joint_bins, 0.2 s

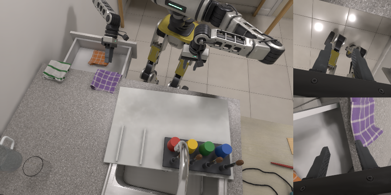R joints 46 66 -54 133 -141 61 -42, 459 -193 187, 71 26 -65, 61 22 76, 50. L joints 106 60 -87 129 107 -98 -90, 324 208 267, 0 0 -100, 33 -94 0, 39. Torso joints 367. Base. Camera 920 299 1011, -41 -22 -89, -52 85 3

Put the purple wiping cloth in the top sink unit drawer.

112 125 128 129 88 110 145 115 128 128 128 128 128 128 128 91 128 128 128 128
